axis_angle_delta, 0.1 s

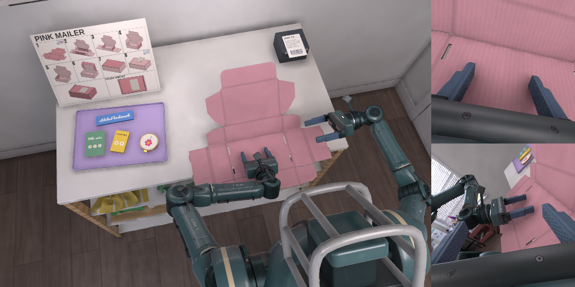R 479 -192 937, -1 99 -13, 81 -7 -58, 110. L 489 9 818, 84 -2 -54, -2 -100 0, 80. Base. Camera 24 242 2032, 40 -7 -91, -22 -98 -2

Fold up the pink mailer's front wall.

right position: -2.4 -0.9 -2.2; rotation: -0.80 -0.55 -0.25 9.2; gripper: 7.0
left position: 0.1 0.3 -1.2; rotation: 0.07 1.00 0.03 7.7
base: 0.0 0.0 0.0
